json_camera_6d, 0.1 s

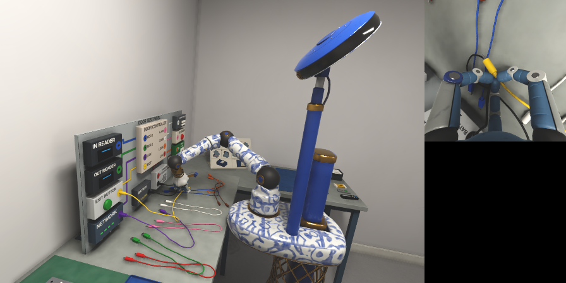R -167 290 1345, 12 72 69, -33 68 -66, 3, tips 0 -12 132, 13 4 132, -2 0 134. Base. Camera 663, 8 -97 -24
{"arm": {"position": [-0.167, 0.290, 1.345], "rotation": [0.938, 0.147, -0.314, -0.326, 0.680, -0.656], "gripper": 0.003, "thumb": [0.000, -0.012, 0.132], "index": [0.013, 0.004, 0.132], "middle": [-0.002, 0.000, 0.134]}, "base": [0.000, 0.000, 0.000]}

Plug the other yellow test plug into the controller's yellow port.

{"arm": {"position": [-0.171, 0.264, 1.323], "rotation": [0.972, 0.121, -0.200, -0.227, 0.695, -0.682], "gripper": 0.009, "thumb": [0.000, 0.004, 0.120], "index": [-0.010, -0.006, 0.114], "middle": [0.020, -0.012, 0.110]}, "base": [0.000, 0.000, 0.000]}
